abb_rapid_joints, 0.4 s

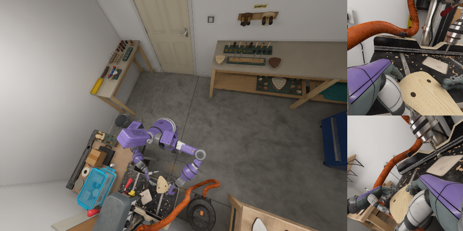R joints 55 20 -46 124 38 -48 84, 421 144 234, -17 95 -28, 98 17 -3, 96, tips 15 -12 123, 21 106 124, 4 106 125, -12 107 121. L joints 129 91 -111 120 96 -29 43, 474 264 209, 8 -67 -74, -99 -11 -1, 54, tips 14 0 125, 14 -93 126, 6 -44 67, -10 -41 59. Torso joints 418. Base. Camera 180 548 1553, -30 -31 -90, -31 93 -21
T_ROB_R: MoveAbsJ [54.9,20.0,-45.7,124.1,38.1,-47.7,84.2], vmax, fine, tool0;
T_ROB_R: g_MoveTo 96.0;
T_ROB_R: Set_thumb [15.1,-12.1,123.1];
T_ROB_R: Set_index [20.8,106.3,123.8];
T_ROB_R: Set_middle [3.9,106.1,125.2];
T_ROB_R: Set_ring [-12.1,107.1,121.1];
T_ROB_L: MoveAbsJ [129.1,91.2,-111.2,119.7,95.8,-28.8,43.1], vmax, fine, tool0;
T_ROB_L: g_MoveTo 53.9;
T_ROB_L: Set_thumb [13.8,0.0,124.7];
T_ROB_L: Set_index [13.7,-93.5,126.1];
T_ROB_L: Set_middle [6.2,-44.2,67.2];
T_ROB_L: Set_ring [-9.6,-41.4,59.2];
Set_torso [418.5];
Set_base [0.0,0.0,0.0];

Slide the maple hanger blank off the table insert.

T_ROB_R: MoveAbsJ [55.1,20.2,-45.9,123.9,38.8,-47.3,83.7], vmax, fine, tool0;
T_ROB_R: Set_thumb [15.0,-12.6,122.7];
T_ROB_R: Set_index [20.7,106.2,123.8];
T_ROB_R: Set_middle [3.9,106.7,125.2];
T_ROB_R: Set_ring [-11.1,105.1,122.1];
T_ROB_L: MoveAbsJ [129.0,90.9,-111.2,119.4,96.2,-29.0,42.7], vmax, fine, tool0;
T_ROB_L: g_MoveTo 58.7;
T_ROB_L: Set_thumb [14.3,3.7,124.4];
T_ROB_L: Set_index [14.8,-97.3,125.7];
T_ROB_L: Set_middle [6.2,-44.2,67.3];
T_ROB_L: Set_ring [-9.7,-41.4,59.3];
Set_base [-0.1,0.0,0.0];
